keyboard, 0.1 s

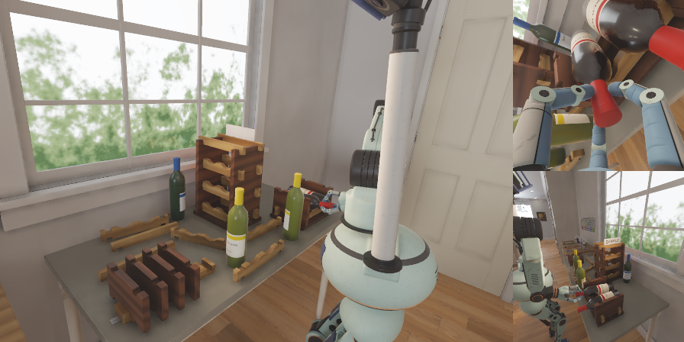R 360 533 1241, -69 40 60, 30 92 -26, 23, tips 0 -14 140, 17 13 145, -19 12 146. Base. Camera 663, 2 30 95, 100 -7 0

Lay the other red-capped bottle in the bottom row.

> d1 f8 s1 x15 thumb 0 -1 1
